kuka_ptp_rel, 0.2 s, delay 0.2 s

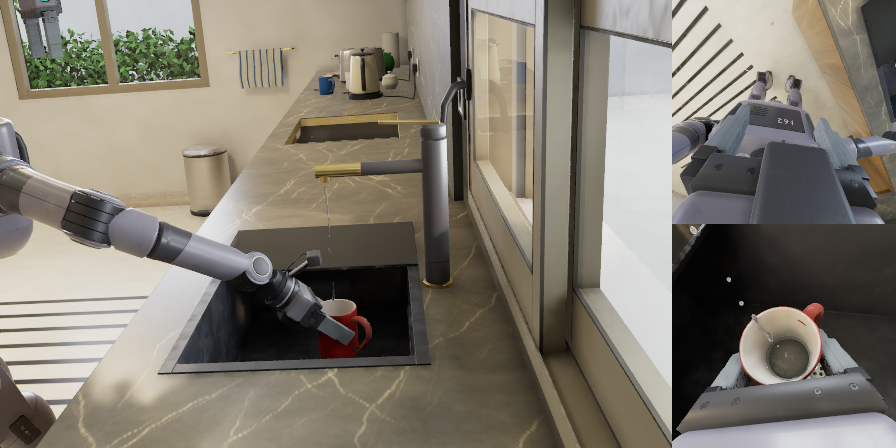R joints 59 79 -92 67 -118 14 44, 489 -685 835, 67 -31 -67, -43 -90 -1, 81. L joints 156 -4 -101 54 -25 115 -113, 280 -17 1362, 0 0 -100, 0 -100 0, 94. Torso joints 382. Camera -317 -1657 1449, 61 73 -31, 75 -66 -7

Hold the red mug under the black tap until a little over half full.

R: PTP_REL {A1 2.27, A2 2.26, A3 2.31, A4 2.61, A5 2.52, A6 4.26, A7 -3.79}
R: GRIP(71.5)
L: PTP_REL {A1 -0.02, A2 -0.06, A3 -0.01, A4 -0.08, A5 -0.01, A6 0.03, A7 -0.02}
